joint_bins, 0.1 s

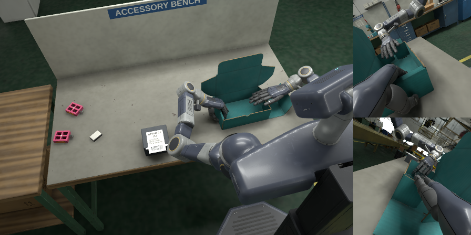R joints 40 52 -67 54 108 -85 -84, 501 -134 16, -15 39 -91, 5 92 39, 27, tips 49 106 75, 26 143 97, 4 153 102, -17 145 97, -40 124 84. L joints 32 56 -62 54 97 -93 -74, 491 120 27, -28 -17 -94, 4 98 -19, 10, tips 14 -36 123, 21 -61 124, 4 -60 123, -12 -60 121, -28 -62 109. Torso joints 545. Base. Camera -312 444 1172, 60 -8 -79, -22 -97 -6

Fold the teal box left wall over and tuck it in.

128 128 128 127 128 128 128 79 128 128 128 128 128 128 128 128 128 128 128 128 128 127 129 126 128 128 124 128 128 126 0 130 127 127 128 128 128 128 127 128 128 128 128 128 128 128 128 128 128 128
